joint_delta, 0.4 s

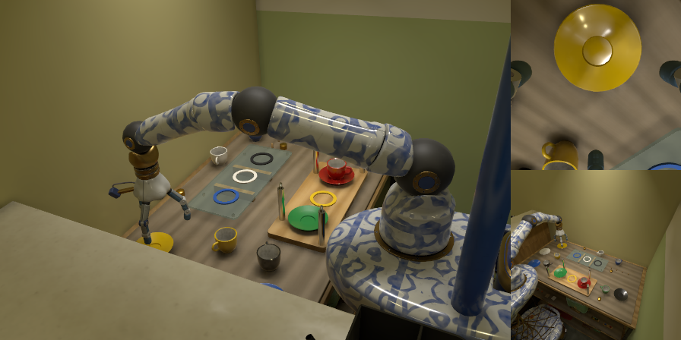R joints -17 66 -19 52 19 66 78, 676 93 108, -1 0 -100, 21 -98 0, 125, tips 0 -71 147, 61 35 147, -61 35 147. Torso joints 576. Base. Camera -23 793 839, 42 -74 -53, -89 -45 -7

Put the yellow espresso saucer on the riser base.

R514595504342503548534501i500500500m501500500 B500500500
